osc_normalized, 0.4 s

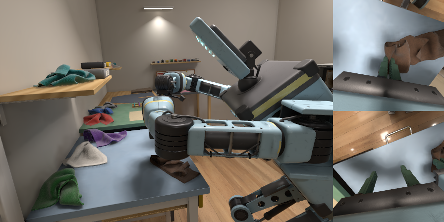R 500 -174 854, 1 -1 -100, -17 99 -1, 67. L 505 10 783, -3 13 -99, -27 95 13, 7. Base. Camera 394 735 1162, 11 -96 -25, -99 -10 -5

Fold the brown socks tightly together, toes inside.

[0.000, 0.000, 0.000, 0.000, 0.000, 0.000, -0.21, -0.005, 0.018, 0.004, 0.000, 0.000, 0.000, 0.87, 0.000, 0.000, 0.000]
